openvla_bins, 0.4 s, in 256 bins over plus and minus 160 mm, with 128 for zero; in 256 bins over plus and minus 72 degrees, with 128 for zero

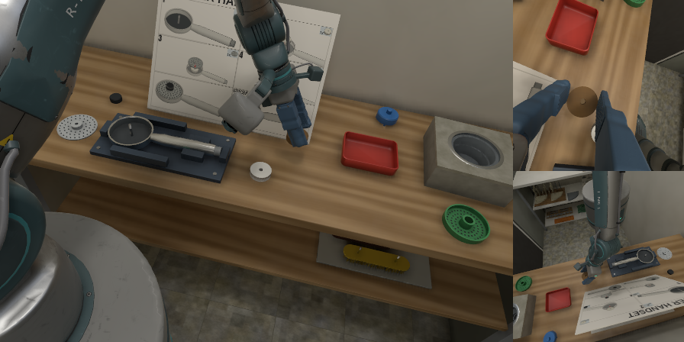R 92 -68 817, 35 75 56, -24 65 -72, 46. Base. Camera 642, 9 -67 -74

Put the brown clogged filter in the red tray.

198 132 140 128 128 128 106 128 128 128
